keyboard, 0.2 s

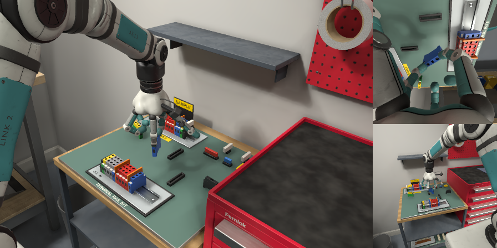R -80 523 821, 1 100 1, -98 0 18, 104, tips 0 -126 121, 25 -9 148, 16 22 108, -16 22 108, -24 -9 148. Base. Camera 650, 1 50 86, 100 -3 0

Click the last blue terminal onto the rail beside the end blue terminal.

> a8 r12 s50 e13
